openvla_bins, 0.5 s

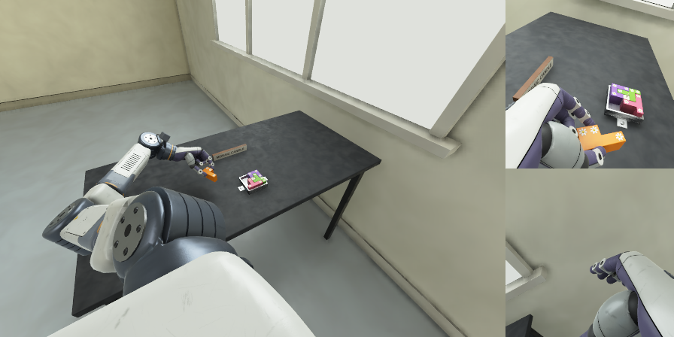R 468 112 276, 6 -27 96, 100 0 -6, 96, tips 15 -12 123, 21 106 124, 4 106 125, -13 107 122, -28 104 102. L -174 7 760, 62 77 15, -54 56 -63, 14, tips 15 -26 124, 15 -66 125, 7 -43 66, -10 -40 58, -21 -39 53. Camera 606, 0 -74 -67

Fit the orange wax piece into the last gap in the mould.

128 128 128 128 128 128 255 128 128 128 128 128 128 128 128 128 128 128 128 128 128 128 206 120 137 128 179 172 0 128 128 128 128 128 128 128 127 127 128 127 127 128 128 128
